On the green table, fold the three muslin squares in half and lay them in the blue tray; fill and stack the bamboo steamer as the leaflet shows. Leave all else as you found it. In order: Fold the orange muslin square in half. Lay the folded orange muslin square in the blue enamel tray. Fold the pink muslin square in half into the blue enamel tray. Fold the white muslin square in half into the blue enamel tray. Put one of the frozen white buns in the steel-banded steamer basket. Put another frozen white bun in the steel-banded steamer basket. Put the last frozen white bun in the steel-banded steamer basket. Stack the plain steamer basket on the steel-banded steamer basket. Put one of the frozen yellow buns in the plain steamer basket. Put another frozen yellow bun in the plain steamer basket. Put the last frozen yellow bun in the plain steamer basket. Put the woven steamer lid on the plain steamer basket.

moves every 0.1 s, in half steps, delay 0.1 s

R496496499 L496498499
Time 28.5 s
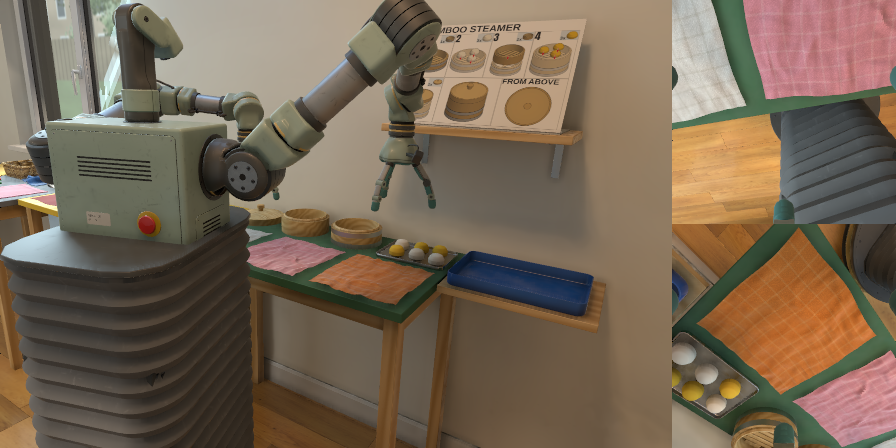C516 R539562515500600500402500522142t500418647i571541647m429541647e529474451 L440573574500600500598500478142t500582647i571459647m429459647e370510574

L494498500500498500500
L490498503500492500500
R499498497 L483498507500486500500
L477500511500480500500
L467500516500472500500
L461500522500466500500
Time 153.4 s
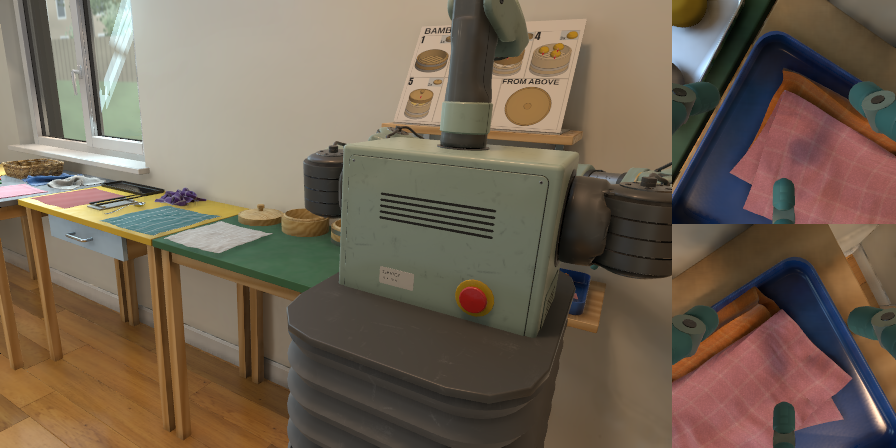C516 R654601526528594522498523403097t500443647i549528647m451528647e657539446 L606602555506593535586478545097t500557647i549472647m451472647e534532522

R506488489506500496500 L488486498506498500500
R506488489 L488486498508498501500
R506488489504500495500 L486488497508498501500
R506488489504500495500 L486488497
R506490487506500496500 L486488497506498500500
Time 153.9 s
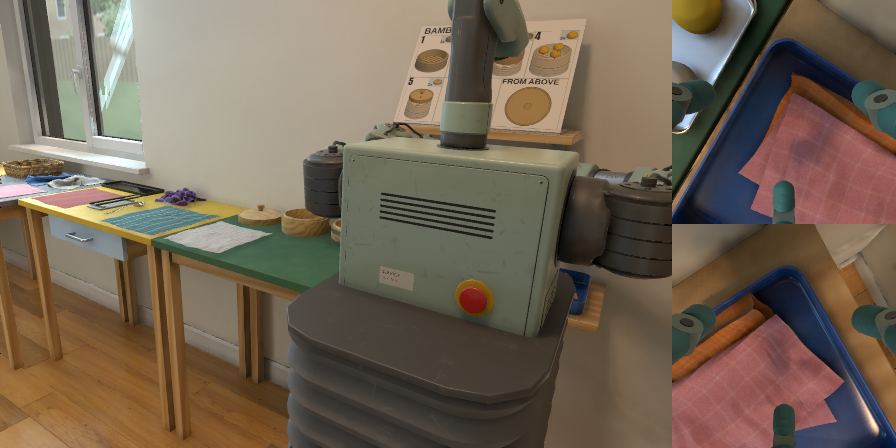C516 R655599525531592525499526403099t500442647i550529647m450529647e659538444 L604600555505592540586476545100t500558647i550471647m450471647e533530523

R506492487506502496500 L486490497506498500500
R506496487 L486492497508498501500
R507500486503500497500 L484496497508500501500
R505504485503500497500 L482500496506500500500
R505508487 L482504496504500499500
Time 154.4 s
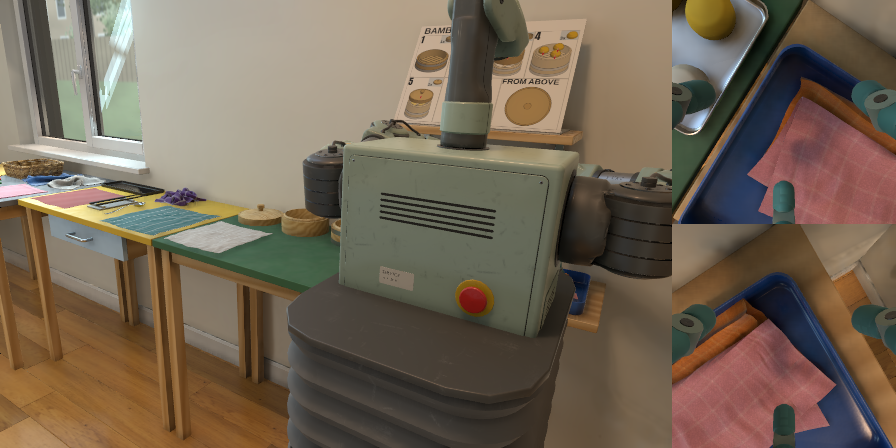C516 R657599523533590527499529404099t500442647i550529647m450529647e662537441 L601599555504590544585474545100t500558647i550471647m450471647e531528523

R504510489 L484506497504498499500
R503510491 L485510495
R503512492 L487512495
R501512492 L487514495
R501512492 L489514496
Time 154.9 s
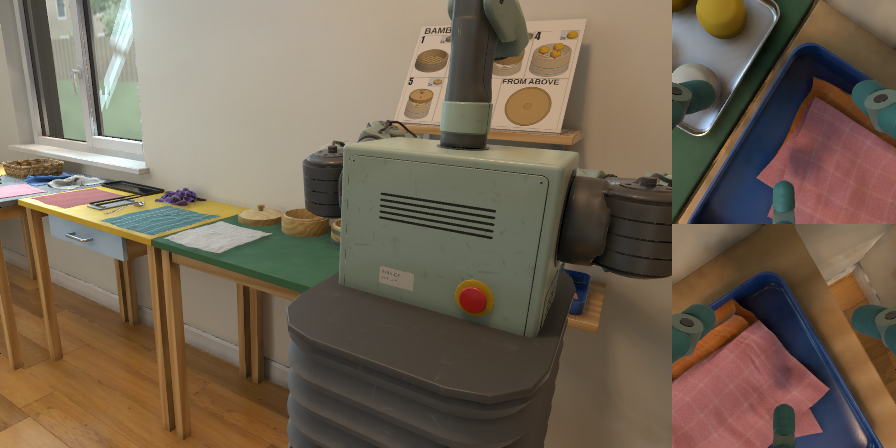C516 R658601521534590528499530405099t500442647i550529647m450529647e663539439 L599601555504589546585473545100t500558647i550471647m450471647e528529524

R501512492 L489514496
R500510494 L491512497
R500510494 L491510497
L492508497
R499504496
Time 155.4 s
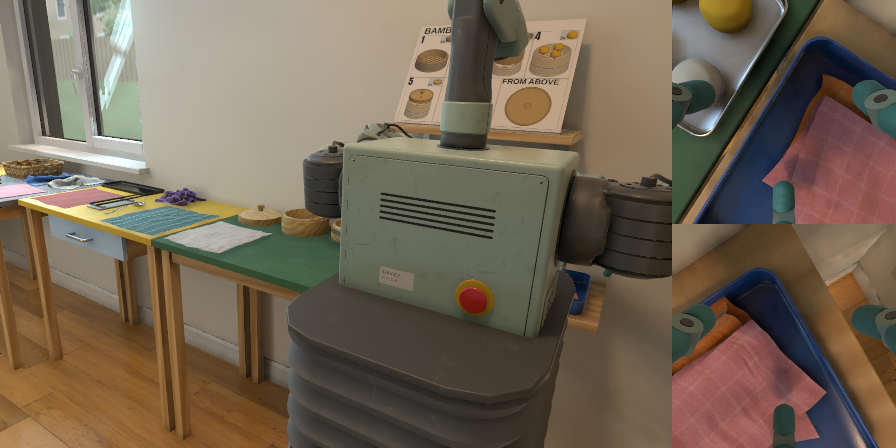C516 R658604520534590528500530405099t500442647i550529647m450529647e664541438 L597603554504589546585473545100t500558647i550471647m450471647e527530525

hold
L497500497
R499498497
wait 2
R499500497 L498500499
R499502497 L498502499
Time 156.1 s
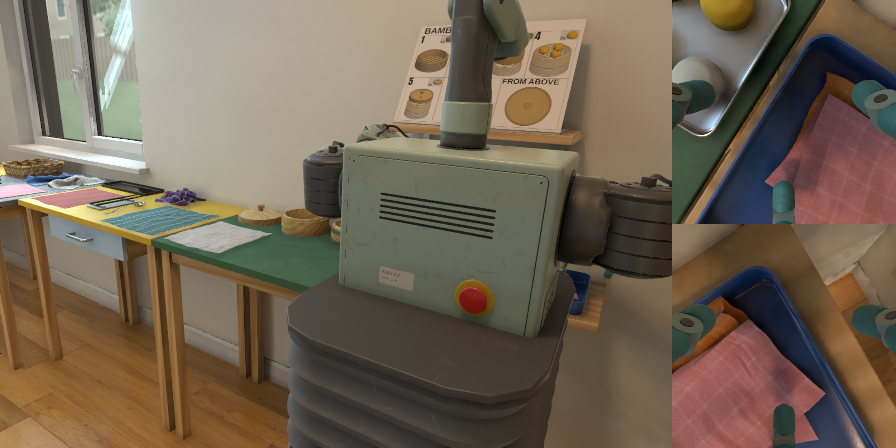C516 R658605520534590528500530405099t500442647i550529647m450529647e664541438 L596604554504589546585473545100t500558647i550471647m450471647e526531525

R499506497 L496506499
R499510497 L497510497
R499514497 L495516496
R498518499 L495520496
R498518499 L494520498
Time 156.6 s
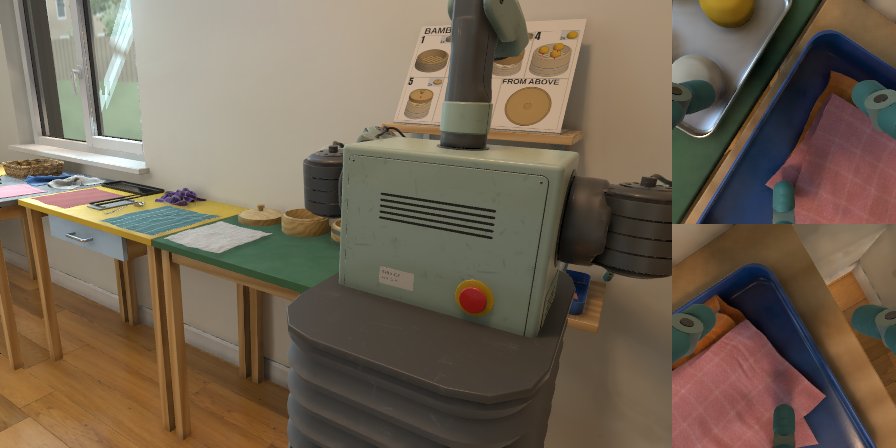C516 R658607520534590528499530405099t500442647i550529647m450529647e664542438 L596607554504589546585473545100t500558647i550471647m450471647e526532525

R498516499 L494518498
R499512497 L494514498
R499508497 L497510497
R499504497
hold
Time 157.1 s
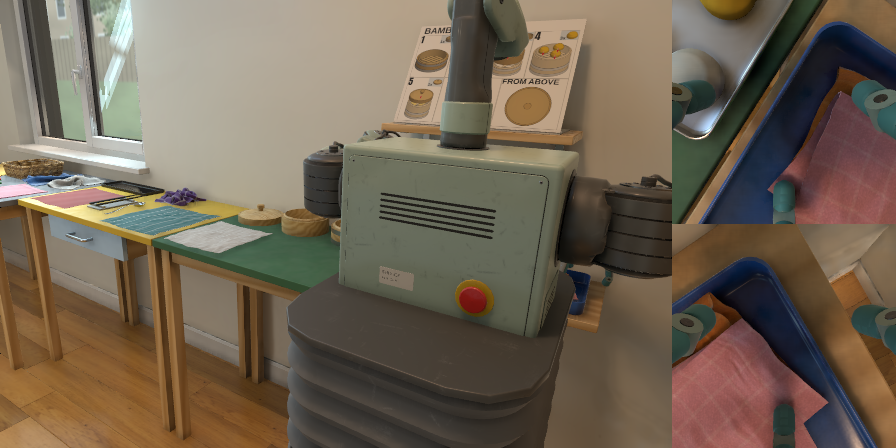C516 R658610520534590528500530405099t500442647i550529647m450529647e664544438 L595610554504589546585473545099t500558647i550471647m451472646e526534525

L498502499
hold
Rm499501499
Lm497498501
hold
R496498499
R494498498 Lm496497500
R491498497
R489498494
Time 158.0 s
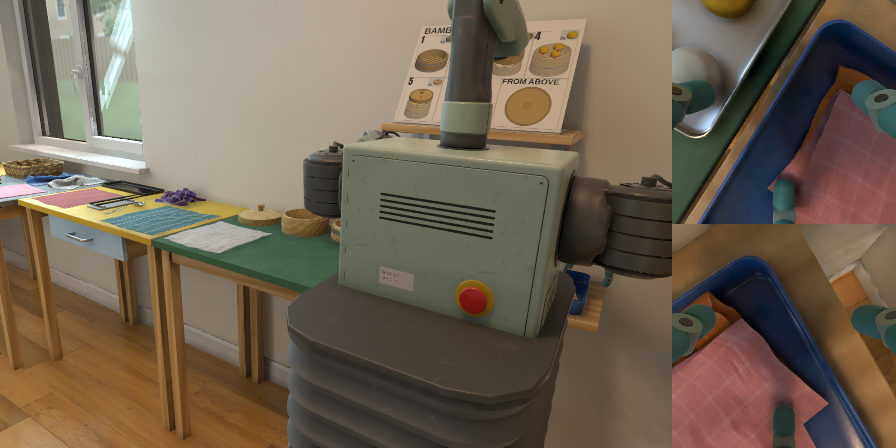C516 R658610520534590528499530405099t500442647i550529647m450529646e663545438 L596610554504589545585473545099t500558647i550471647m451472647e526535525

R487498494 Lm496497500
R487498494 Lm495497500
R487498494m498501501
R487498495
R487498495
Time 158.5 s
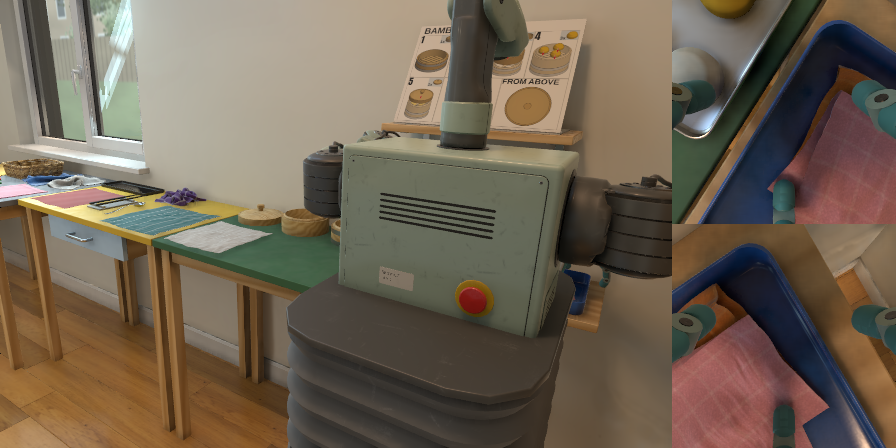C516 R656610519534590528499530405099t500442647i550529647m450529646e663545438 L596610554504589545585473545099t500558647i550471647m451472647e526535525

R489498496 Lm495496500
hold
Lm494496500
Rm498502500 Lm494496499
hold
Lm494496499
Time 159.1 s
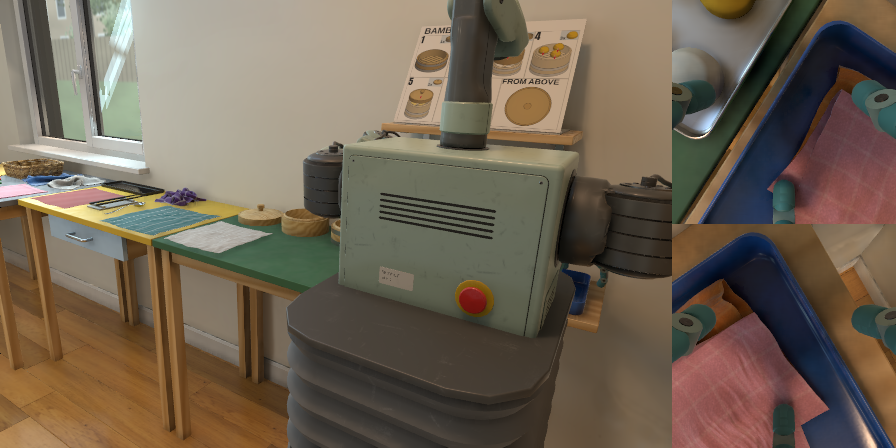C516 R655610519533590528500530405099t500442647i550529647m450529647e663544439 L595610554504589546585473545100t500558647i550471647m450471646e526535525

Rm497502500
Rm497502499 Lm494496500
R499496497
R499494497
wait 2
R496496499m501499500
R494496498e498512499 Lm494496500
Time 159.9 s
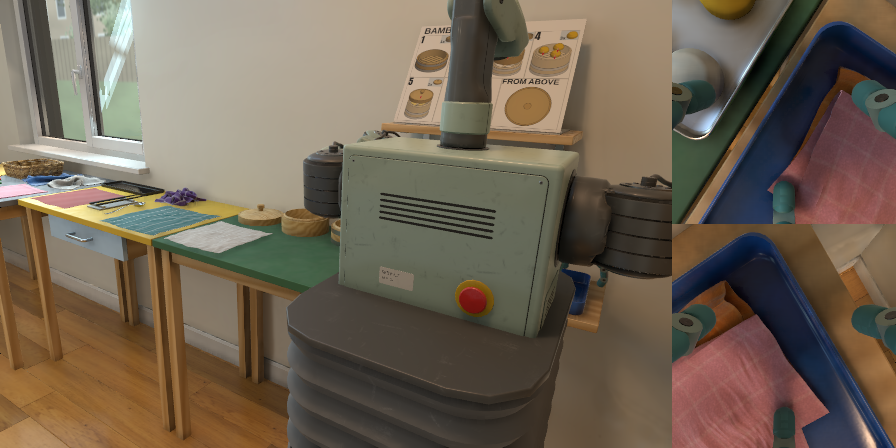C516 R654610518534590528500530405101t500442647i550529647m448530646e663544439 L595610554504589546585473545100t500558647i550471647m450471646e526535525

R491496497e497510501
R489498494
R489496494
R487496494 Lm493496501
R489496496
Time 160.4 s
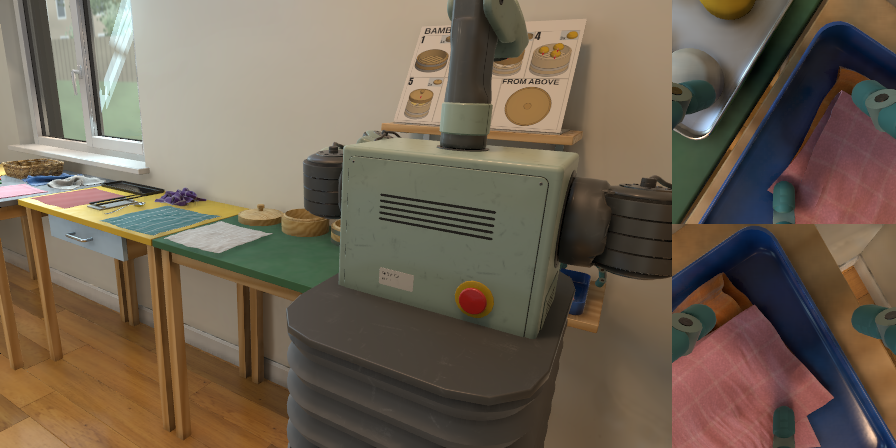C516 R653610518534590528500530405100t500442647i550529647m449529646e663545439 L595610554504589546585473545100t500558647i550471647m450471646e526535525

R489498496
hold
hold
Lm493496499
hold
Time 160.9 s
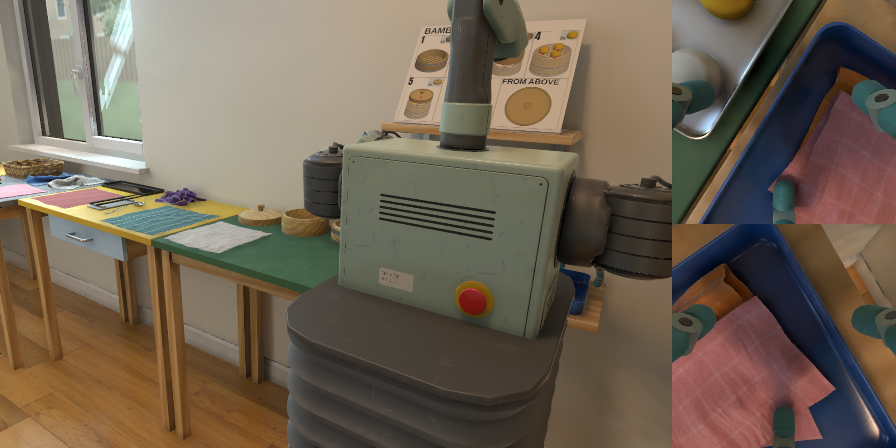C516 R651610517534590528500530405100t500442647i550529647m449529646e663545439 L595610554504589546585473545100t500558647i550471647m450471647e526535525

hold
R499494497 L499498497
R499490497 L499492497
R498484495 L498484493
R496482492 L500478487
R494486485 L503478480m498498499
R492490480 L505484472m504502500
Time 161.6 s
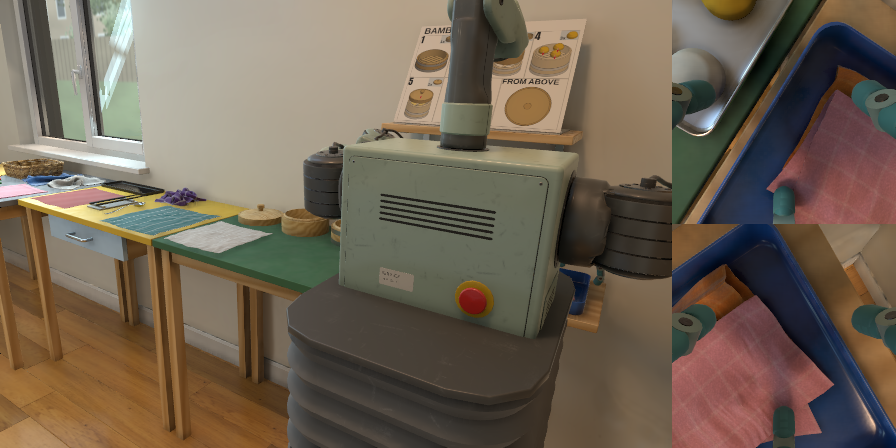C516 R651608517534590528500530405100t500442647i550529647m449529646e663544439 L596608553504589546585473545105t500558647i550471647m444468646e526533525

R491494478 L508490465m506503500
R491496476 L509494463
R491498476 L509496461m503502500
R491498476 L509496463
R492498480 L507498467
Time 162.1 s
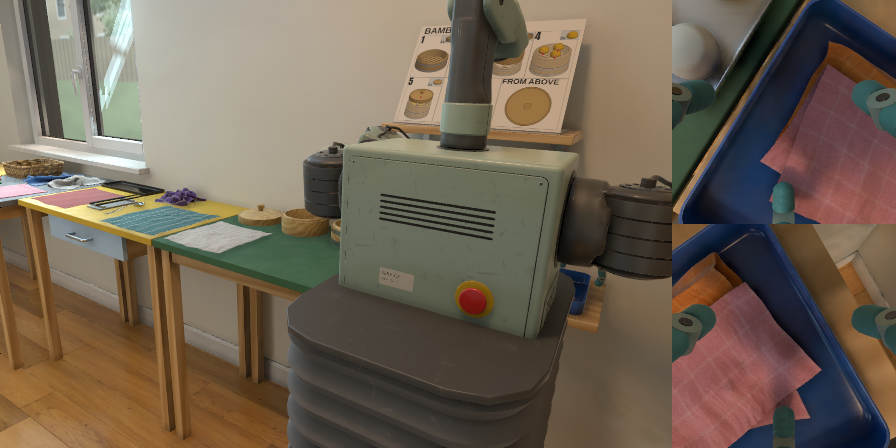C516 R650607513534590528499530405100t500442647i550529647m449529646e665543437 L597606547504589546585473545101t500558647i550471647m449470646e528532524

R493496485 L505498472
R495498490 L502498482
hold
hold
hold
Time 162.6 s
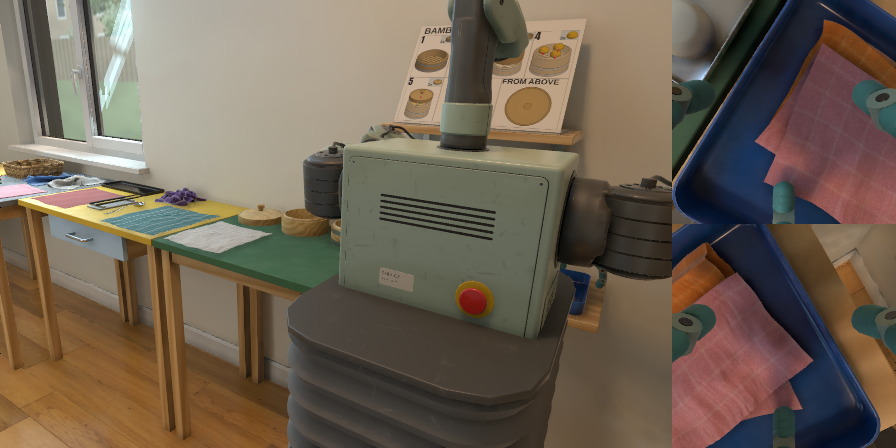C516 R649607511534590528500530405100t500442647i550529647m449529646e666543435 L598607543504589546585473545100t500558647i550471647m450471646e530531524

R501500498 L498500499
R501502498 L498502499
R503506499 L496506499
R503510499e496500505 L496510501
R503512499e496500505 L496512501
R503512499e496498505 L496514501
